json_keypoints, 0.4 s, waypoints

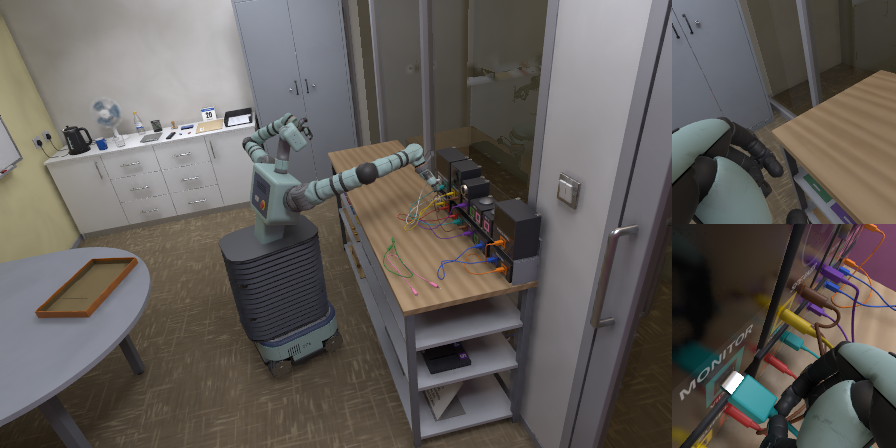R 697 -440 125, 41 9 -91, -25 -94 -21, 0, tips 14 31 91, 16 43 92, 5 38 52. L 473 400 242, 46 -25 -85, -48 -88 0, 19, tips 14 -17 90, 14 -61 92, 5 -36 62. Base. Camera -435 -1845 1013, 35 80 -49, 88 -46 -13
{"right": {"points": [648.0, -451.1, 234.0, 700.0, -430.3, 127.3, 695.0, -449.2, 123.1], "thumb": [14.1, 31.1, 91.0], "index": [15.8, 43.4, 92.2], "middle": [5.4, 38.4, 51.6]}, "left": {"points": [418.5, 430.1, 344.8, 464.0, 383.0, 242.4, 482.4, 417.1, 242.2], "thumb": [13.6, -17.4, 90.1], "index": [13.7, -61.0, 91.6], "middle": [4.9, -36.5, 62.3]}, "base": [0.0, 0.0, 0.000]}

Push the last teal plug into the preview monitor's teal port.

{"right": {"points": [650.5, -450.8, 233.8, 702.6, -430.0, 127.2, 697.6, -448.9, 122.9], "thumb": [16.7, 43.6, 83.7], "index": [19.0, 31.3, 83.9], "middle": [5.4, 38.4, 51.5]}, "left": {"points": [418.4, 428.4, 345.4, 464.0, 382.0, 242.7, 482.3, 416.2, 242.7], "thumb": [13.6, -17.5, 90.1], "index": [13.6, -61.7, 91.6], "middle": [5.6, -36.7, 62.8]}, "base": [-0.2, 0.8, 0.001]}
